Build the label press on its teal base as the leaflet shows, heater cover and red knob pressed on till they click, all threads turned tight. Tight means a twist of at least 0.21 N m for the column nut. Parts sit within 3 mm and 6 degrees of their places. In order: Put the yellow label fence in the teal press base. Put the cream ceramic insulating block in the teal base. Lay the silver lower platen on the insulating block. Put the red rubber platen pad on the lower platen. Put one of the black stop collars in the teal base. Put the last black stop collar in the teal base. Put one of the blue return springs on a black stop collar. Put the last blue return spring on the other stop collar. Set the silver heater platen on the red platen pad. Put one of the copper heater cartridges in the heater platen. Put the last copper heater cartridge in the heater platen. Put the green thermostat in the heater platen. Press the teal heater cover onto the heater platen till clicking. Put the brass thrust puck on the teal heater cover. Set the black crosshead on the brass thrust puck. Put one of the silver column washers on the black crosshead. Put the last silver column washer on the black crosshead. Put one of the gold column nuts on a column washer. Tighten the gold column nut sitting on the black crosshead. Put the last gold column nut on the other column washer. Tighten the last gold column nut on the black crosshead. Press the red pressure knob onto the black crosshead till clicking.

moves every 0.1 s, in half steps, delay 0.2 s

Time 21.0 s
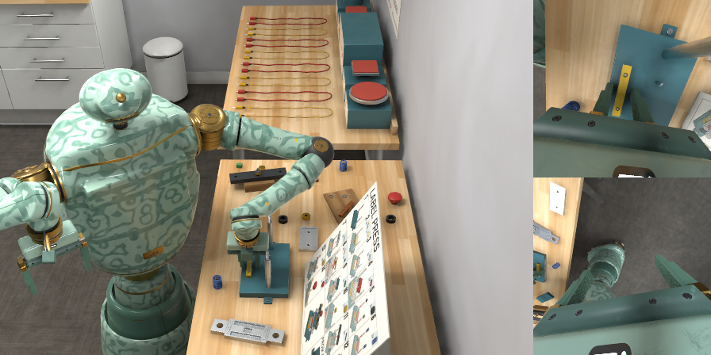C537 R379752494500600500416500446110e311721492 L477829576500598521600501496032e526759616

L477436487494500500500
L464432465492500500540
L454440435490500499540
L458456406489500501533
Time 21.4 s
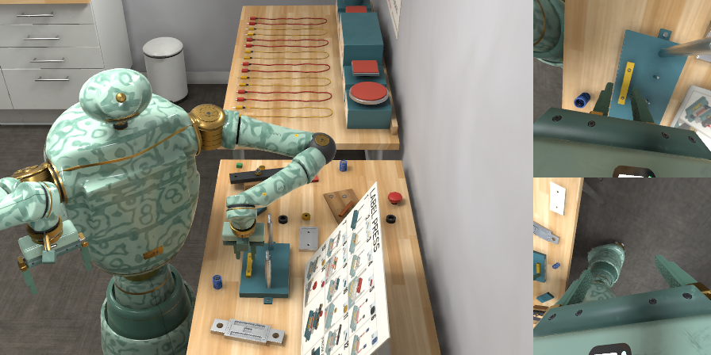C537 R379752494499600500416500446110e311721492 L474818574500598518600501496032e527754614

L471476388489500501500
L483492381486500501500e470510425
L492504374486500501500e468520434
L494512374486500501500e464524438
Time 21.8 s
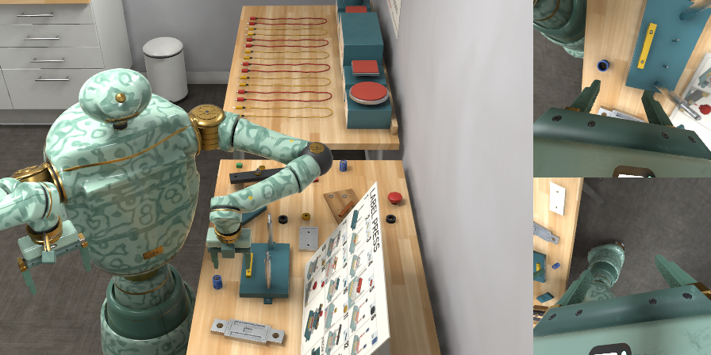C537 R379752493499600500416500446110e311721492 L465809553500600510600500495073e523749595

L495514377487500499500e458524439
L493518379490500499500
L490520379
L486522380
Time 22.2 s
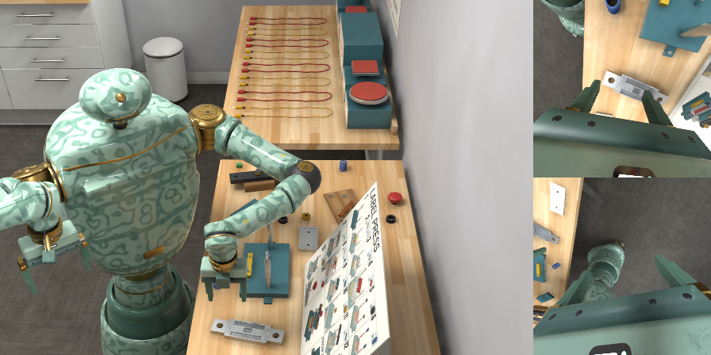C537 R379752493499600500416500446110e311721492 L463812526500600502600500496073e515753580

L483526381
L481528389
L481528405
L482528427
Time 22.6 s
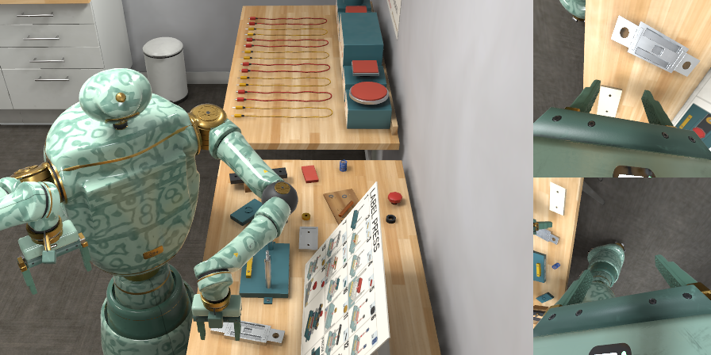C537 R379752493499600500416500446110e311721492 L459817500499600502600501496073e499757564

L488526457496500499500
L496520480
L501510493
hold
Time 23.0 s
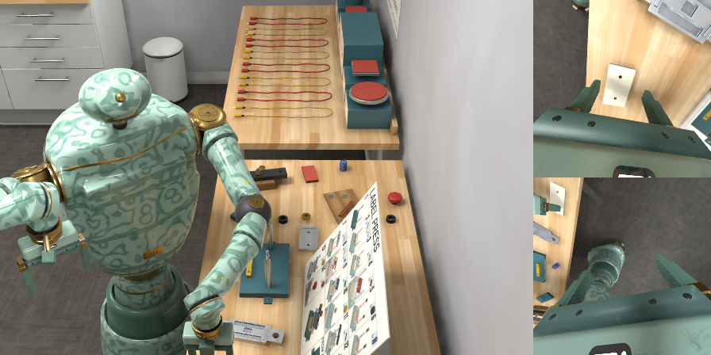C537 R379752493499600500416500446110e311721492 L455823487499600502600501496073e482760554

hold
hold
L496516504
L493532507
L495542506
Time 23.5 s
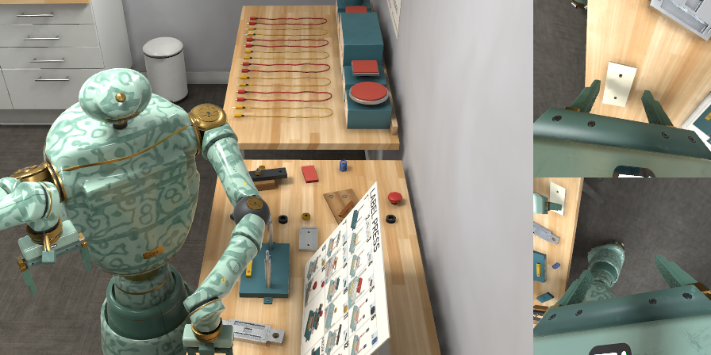C537 R379752493500600500416500446110e311721492 L455824487499600501600501496073e481760554

L497546503
L499536501
L500522500
L500510500
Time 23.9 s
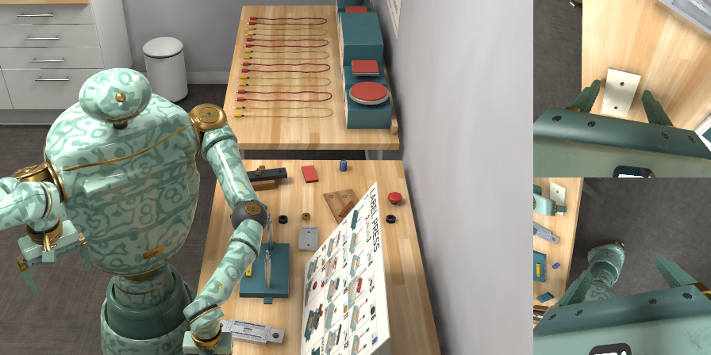C537 R379752493500600500416500446110e311721492 L454832488499600501600501496073e479765555

hold
hold
hold
L499498501500500500460
L499498501500500500460
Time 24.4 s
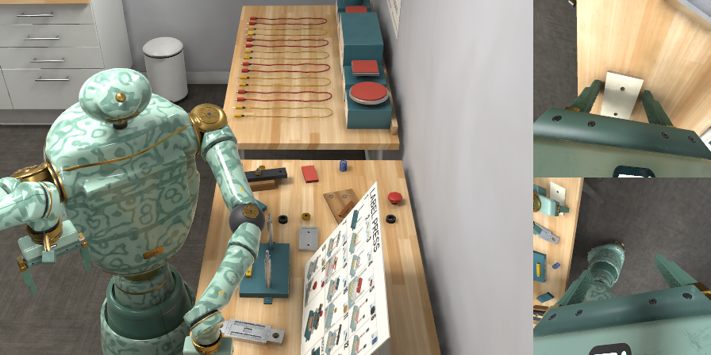C537 R379752493500600500416500446110e311721492 L454836488499600501600501496073e478767555

L500500500500500500460
L501500501500500500490
L500500500500500500490
L500500500500500500490
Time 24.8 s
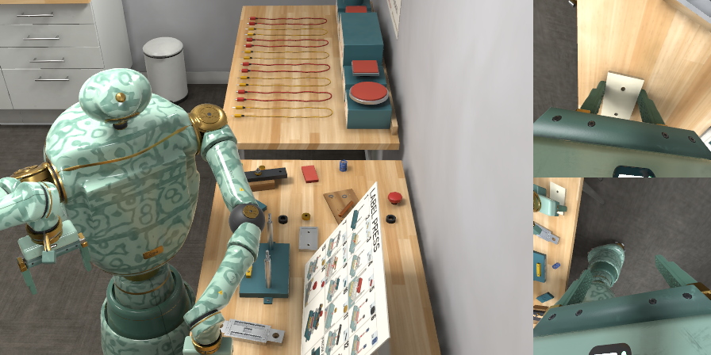C537 R379752493500600500416500446110e311721492 L454836488499600501600501496055e478767555

hold
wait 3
L499482501
L500464503500504500500
L504450514500518500500
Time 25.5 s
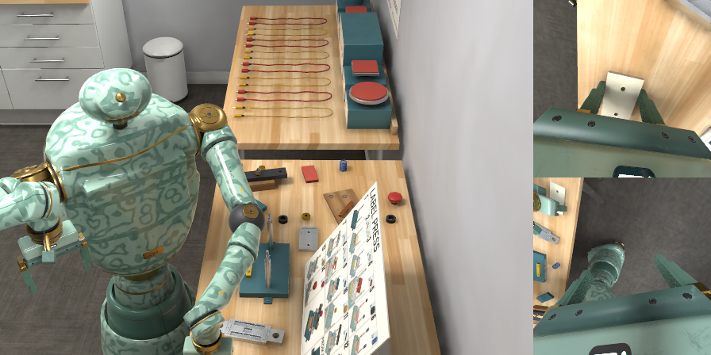C537 R379752493500600500416500446110e311721492 L454836488499600501600501496055e478767555

L507446528500536500500
L510448549501552499500
L508456566503562500500
L503466575503566500500
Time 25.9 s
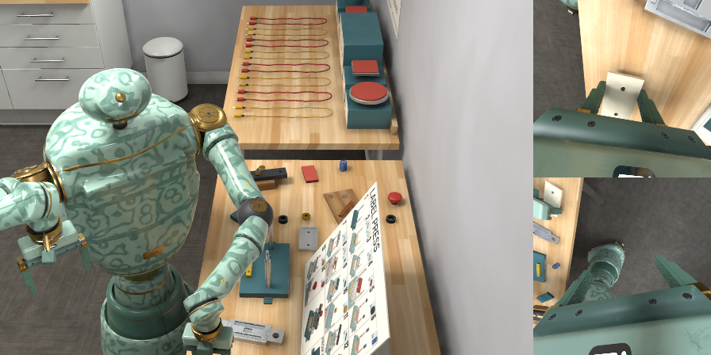C537 R379752493500600500416500446110e311721492 L455826490500600500598500481055e485763557

L499472579503566500500
L496478582503564500500
L493482583503564500500
L492486584503566500500
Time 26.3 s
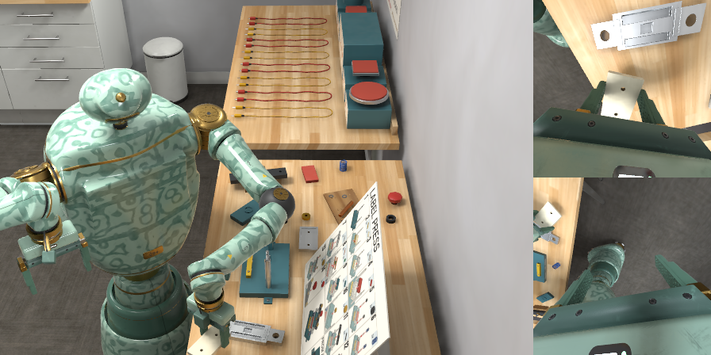C537 R379752493500600500416500446110e311721492 L456818505500600499578500437055e499762565

L491490586503568500500
L491494586503566500500
L490496583503564500500
L492498584503566500500e522514538
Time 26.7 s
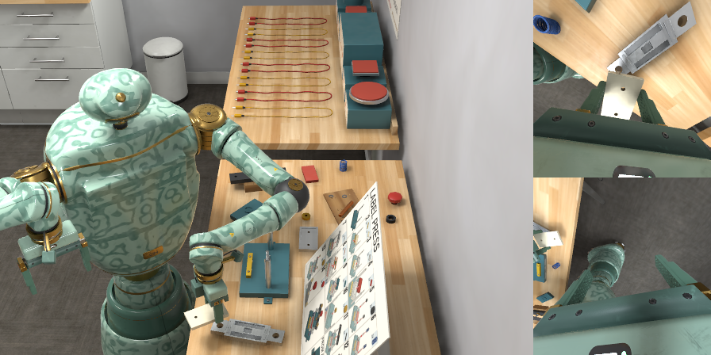C537 R379752493500600500416500446110e311721492 L455814523500600499538499408055e508762574

L496500585503566500500e521518543
L502502585501566499500e522518547
L508504585501566499500e524518554
L519508581503566500500
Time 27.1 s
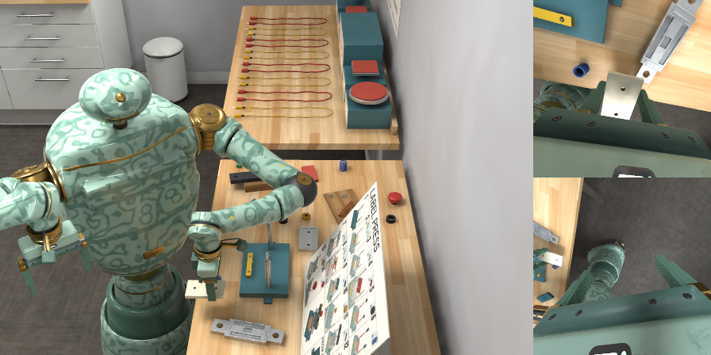C537 R379752493500600500416500446110e311721492 L454814541500600499490499400055e513765583

L530510578503566500500
L543510568501566499500
L554510556501564499500
L565510545501566499500
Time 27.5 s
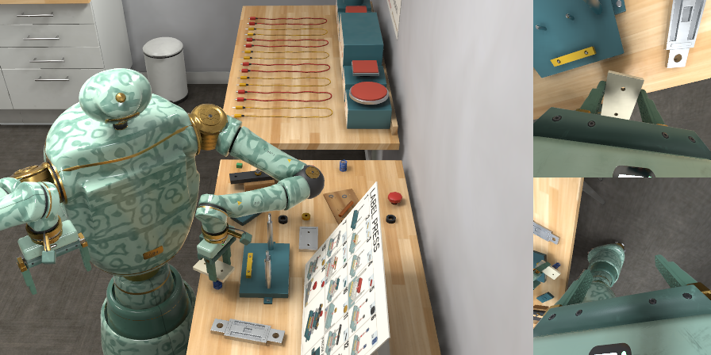C537 R379752493500600500416500446110e311721492 L458815558501600499443500418055e519769598

L573510533500564500500e510500606
L579510523500566500500
L579508514501564499500
L571508505501558499500
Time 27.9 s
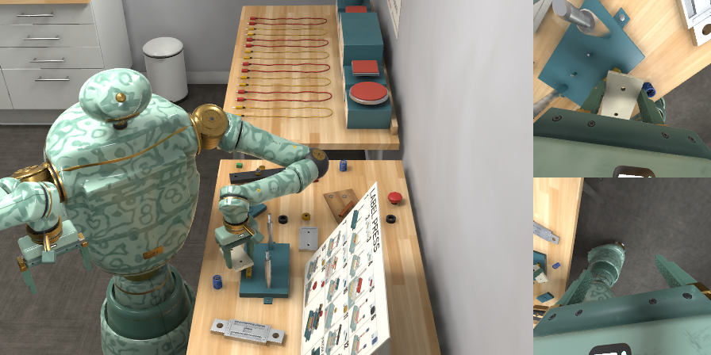C537 R379752493500600500416500446110e311721492 L473818568501600499411500455055e523769621

L561510501499550499500
L538516499499532499500
L516520501500516500500
L503514500500506500500
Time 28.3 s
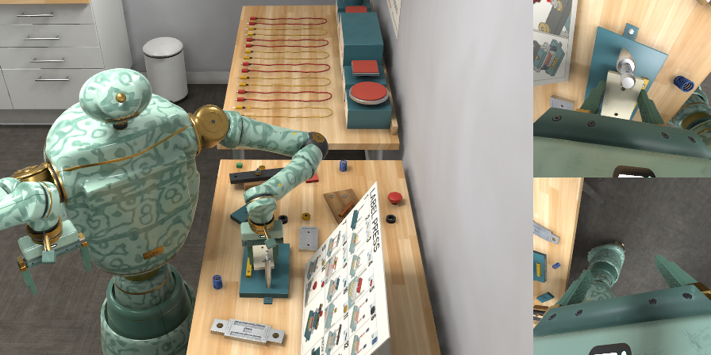C537 R379752493500600500416500446110e311721492 L489820570501600499400501497055e524766634

hold
L500498500
hold
hold
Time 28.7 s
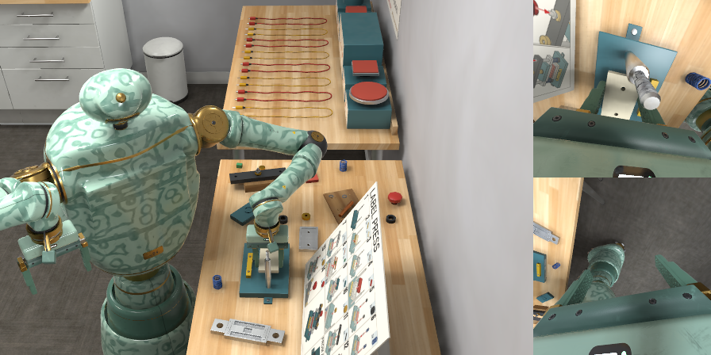C537 R379752494500600500416500446110e311721492 L491823570501600499400501504055e523767636

L499504501501500501500
L500508503503498503500
L501510501
L500512500
L499516501
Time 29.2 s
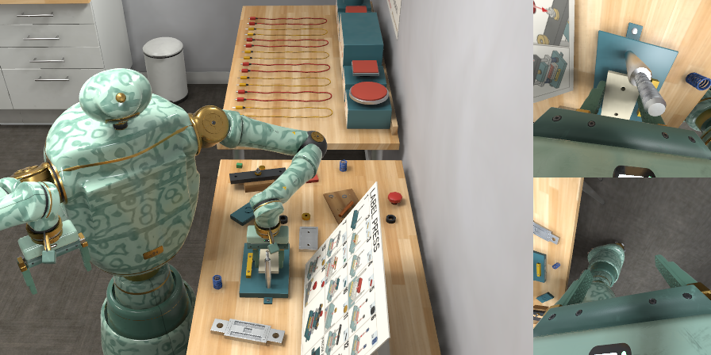C537 R379752494500600500416500446110e311721492 L491824570500600500400500503055e523767636

L499518501
L500518500
L500516500
hold
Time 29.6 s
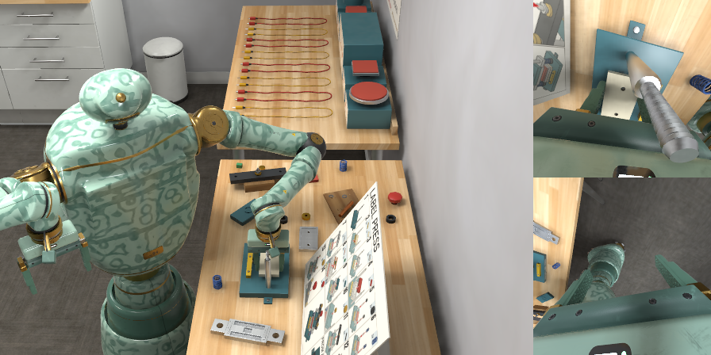C537 R379752494500600500416500446110e311721492 L491828570500600501400500503055e522769636

hold
hold
hold
L500500500500500500510
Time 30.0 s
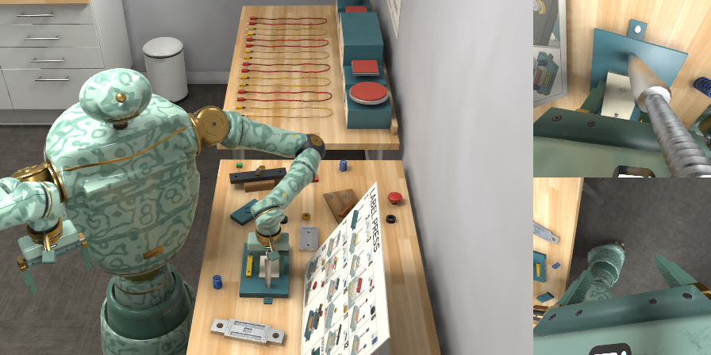C537 R379752494500600500416500446110e311721492 L491830570500600501400500503055e522770636

L500500500500500500508
hold
hold
L499496501
L499480501
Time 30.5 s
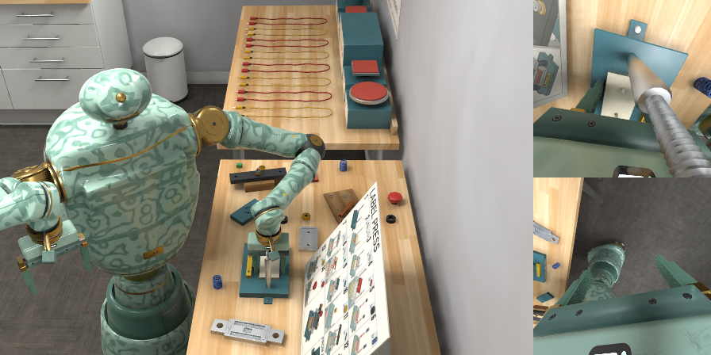C537 R379752494500600500416500446110e311721492 L491830570500600501400500503063e522770636

L501460501
L509432505
L520410507
L540398506
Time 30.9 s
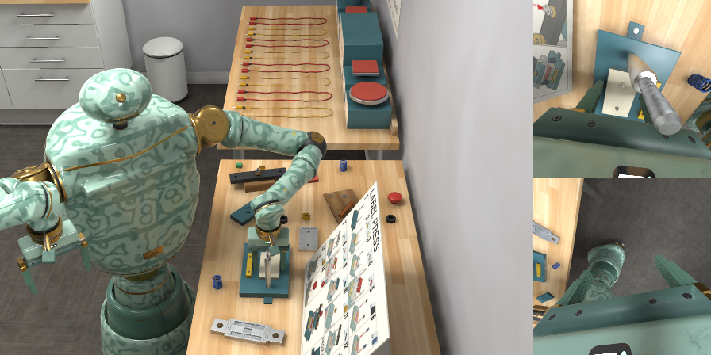C537 R379752493499600500416500446110e311721492 L491824570500600500400500503063e523768636

L553392504
L540384501
L511382497
L477396496
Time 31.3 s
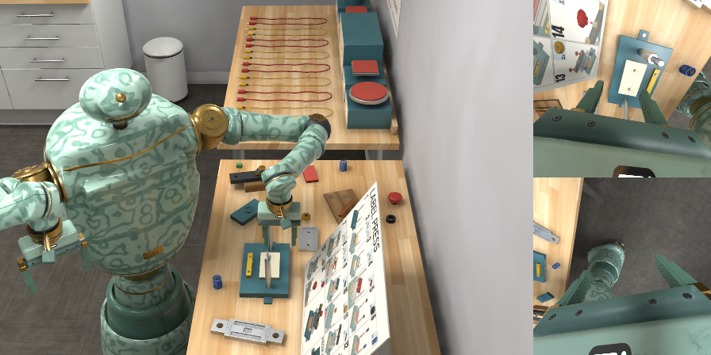C537 R379752494499600500416500446110e311721492 L500800571500600500400500503063e526755639

L456414495
L455444497
L466470499
L480486501
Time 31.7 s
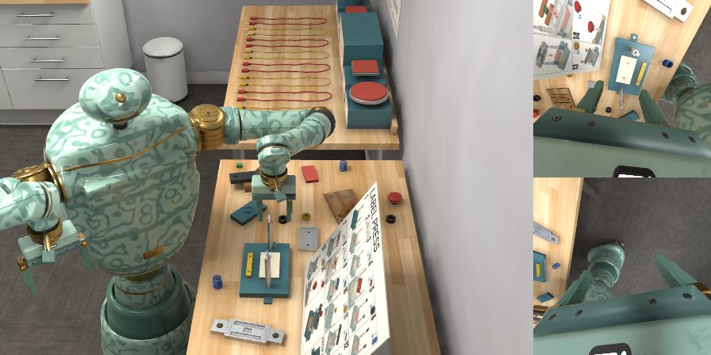C537 R379752493499600500416500446110e311721492 L495779570500600499400500503063e528745633

hold
hold
hold
B500499503
B499495515
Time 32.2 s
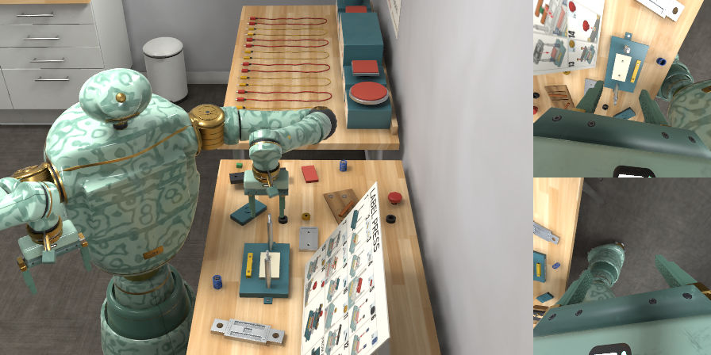C537 R379752494499600500416500446110e311721492 L491777570499600500400499503063e529743629

B499490531
B499486545
B499483556
B499480564
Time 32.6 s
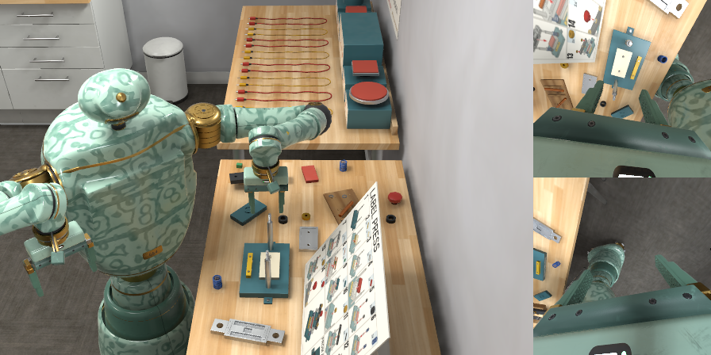C537 R384752492500600500420500440110e315721487 L491777575499600500400499497063e525743634

B499479569
B499479568
B499480562
B499483554
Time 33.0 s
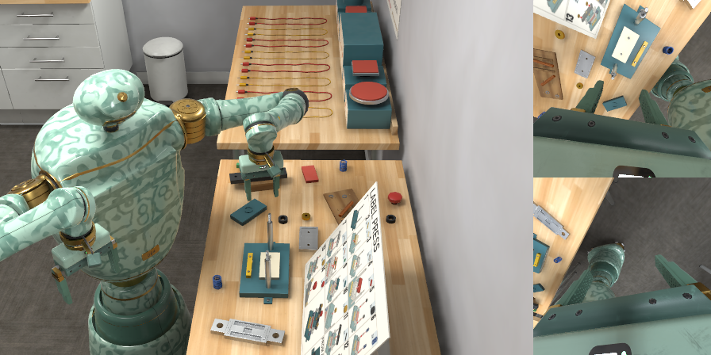C537 R399752488499600500433500426110e332721471 L487777591499600500403499477063e511743655

B499487542
B499492525
B499497511
hold
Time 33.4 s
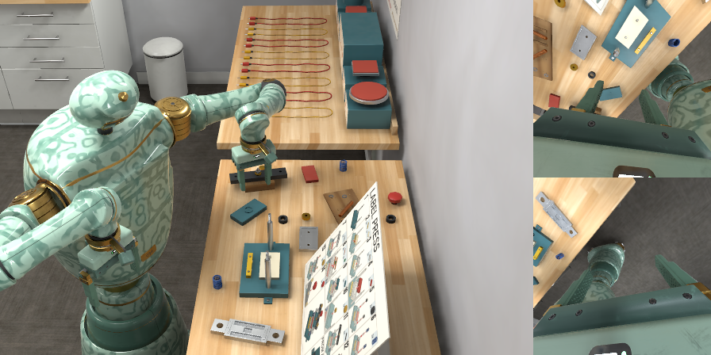C537 R411752487499600500445500417110e348721459 L483777602499600500407499463063e495743670

hold
hold
L500500500500498500500
L506502503500490500500
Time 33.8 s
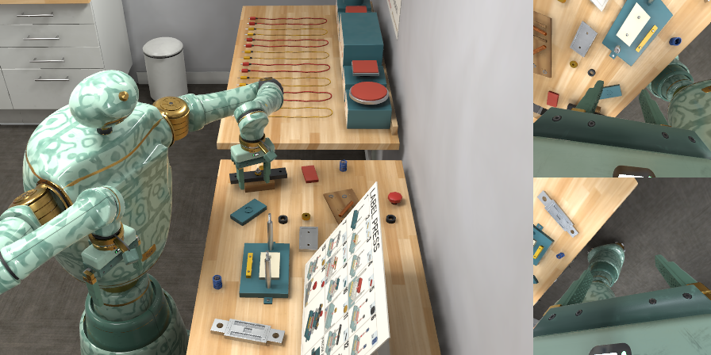C537 R411752488499600500446500416110e350721458 L482777603499600500407499462063e493743672

L514506505500478500500
L527514506500462500500
L536522508500448500511
L540526509500438500500
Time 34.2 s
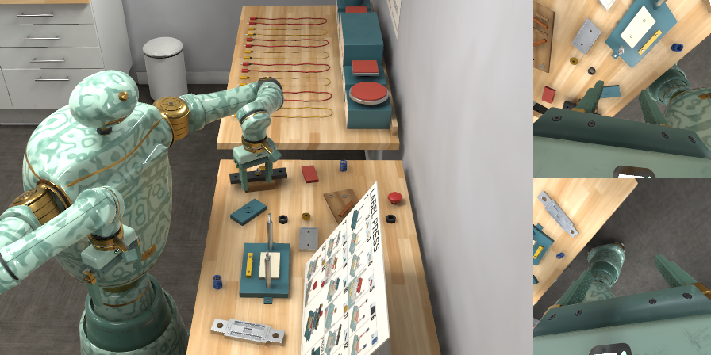C537 R411752488500600500445500416110e350721458 L485778604499600500413499451063e492743673

L543528509499434499500
L544530510500432497500
L543530512501432499500
L542532510500434500500
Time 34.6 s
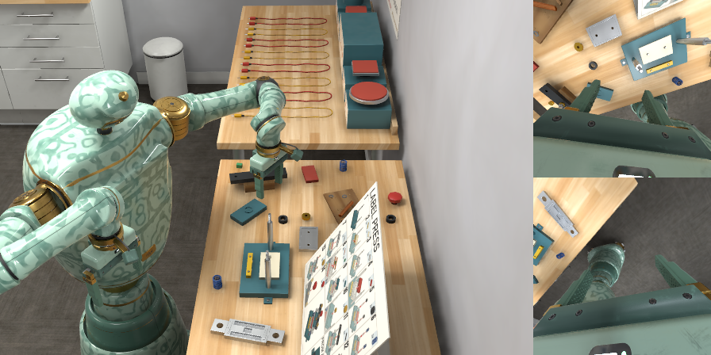C537 R411752488500600500445500416110e350721458 L494784606499600500445499416074e490744676

L542534510499432499500
L540536512500432497500
L539536511500432497500
L535538509499432499500
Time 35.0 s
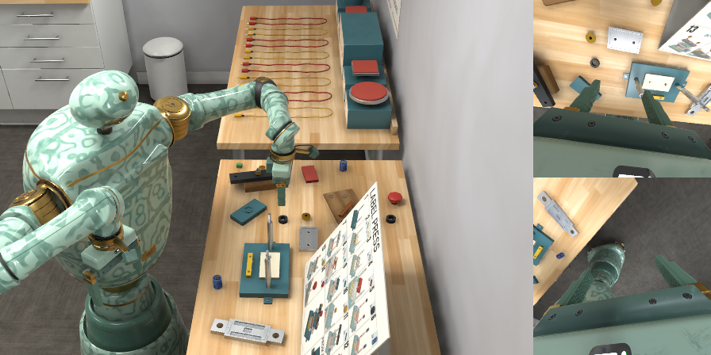C537 R411752488500600500445500416110e350721458 L504792608500600500495500400074e489746679

L533542508500432500500
L530544508500434500500
L529544510500434497500
L526546510500434497500
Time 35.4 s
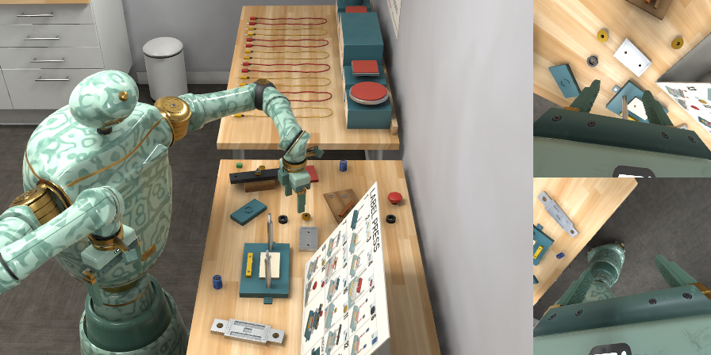C537 R411752488500600500445500416110e350721458 L512801610500600500546501411074e488748679

L526546507499434499500
L524548506500432500500
L522548506500434500500
L517544505499440499500
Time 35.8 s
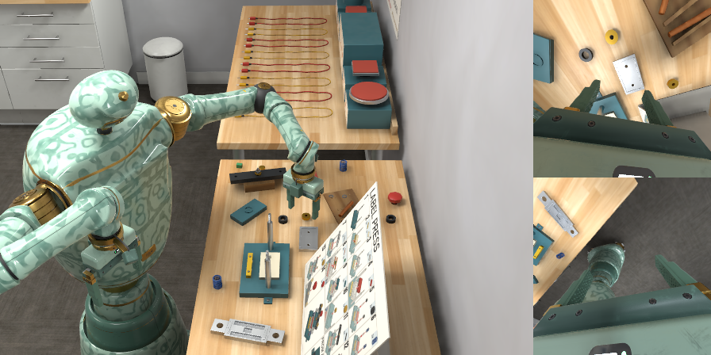C537 R411752488500600500445500416110e350721458 L518812612500600501584500446074e488751679

L510540504500448497500
L506530503501460499500
L503518500500476500500
L500508500499490499500
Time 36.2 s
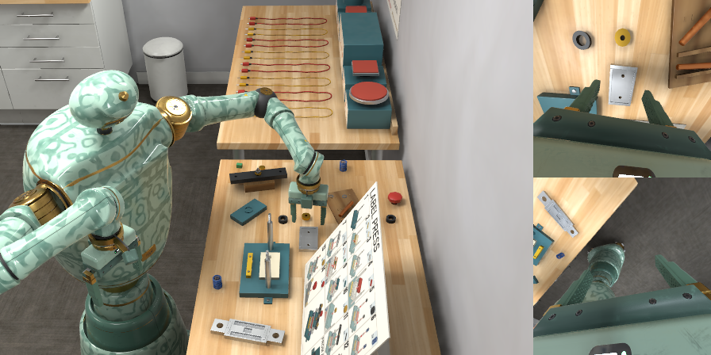C537 R411752488500600500445500416110e350721458 L521822613501600501599500486074e488754677

hold
L500498500500500500500
L500498500
hold
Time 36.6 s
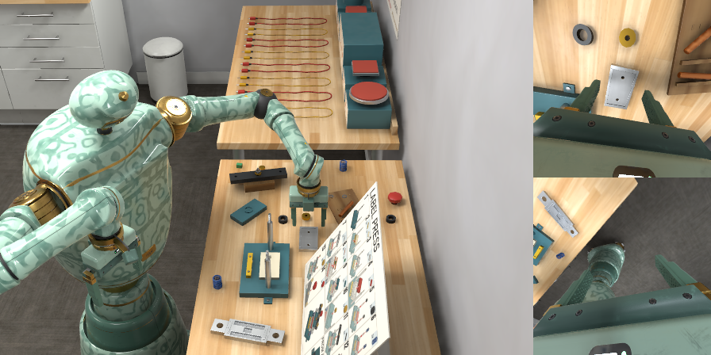C537 R411752488500600500445500416110e350721458 L521824613501600501600499494074e488755677

hold
hold
L499498501
hold
L499498501
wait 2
L500514500
L500532500499500501500
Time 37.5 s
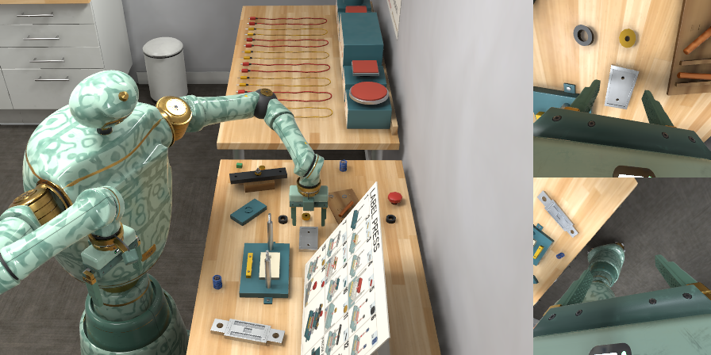C537 R411752488500600500445500416110e350721458 L521823613501600501600499494074e488755677

L500542500
L499544501
L499534501
L500522500
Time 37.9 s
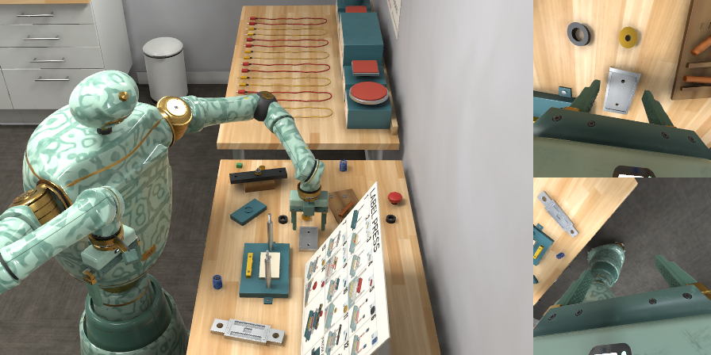C537 R411752488500600500445500416110e350721458 L521829613500600501600500494074e488757676

hold
L499502501
hold
L500500500499500499460
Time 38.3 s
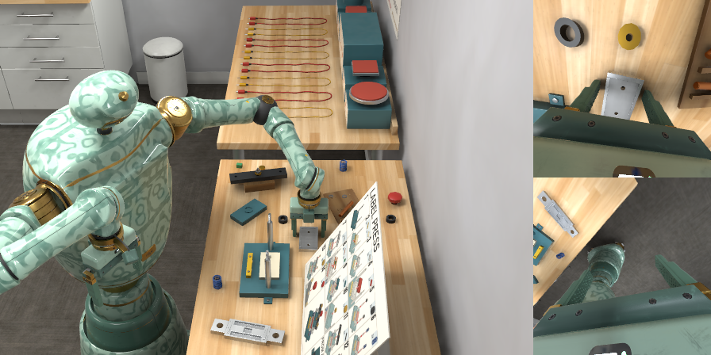C537 R411752488500600500445500416110e350721458 L521835613500600501600500494074e488759675

L500500500500500500460
L500498500500500500460
L500498500500500500490
L500498500500500500490
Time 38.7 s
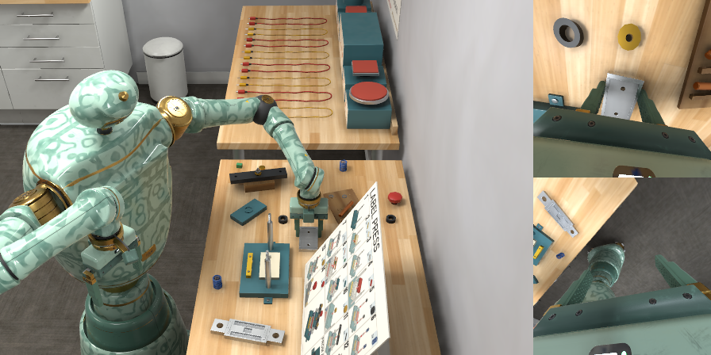C537 R411752488500600500445500416110e350721458 L521835613500600501600500494055e488759675

L500498500500500500490
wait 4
L497482500
L497460500
L491436498500498500500
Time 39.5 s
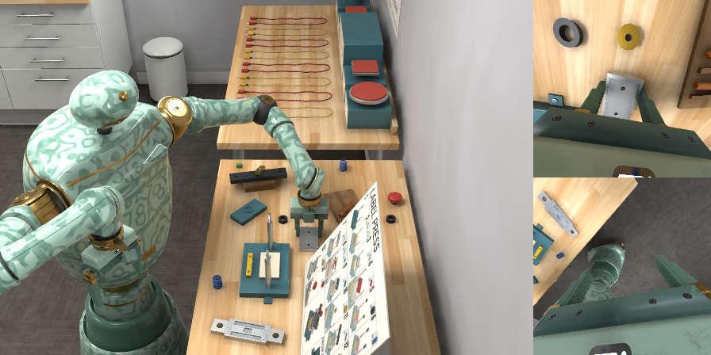C537 R411752488499600500445500416110e350721458 L521835613500600501600500494055e488759675

L485416492
L486404471
L489404447
L498426418501498501500
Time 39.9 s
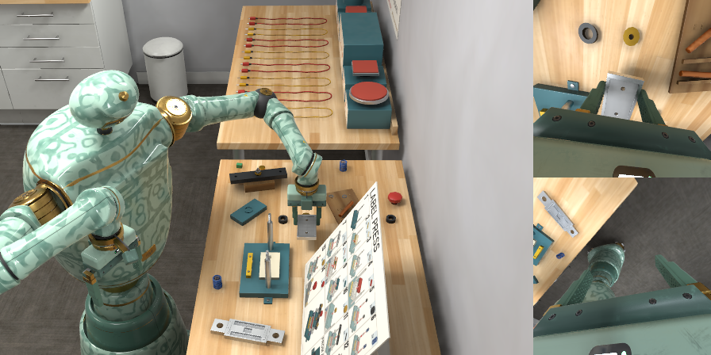C537 R411752488499600500445500416110e350721458 L519819612501600500600499495055e488755677

L503452398e546490410
L481488395
L451518408
L421538438
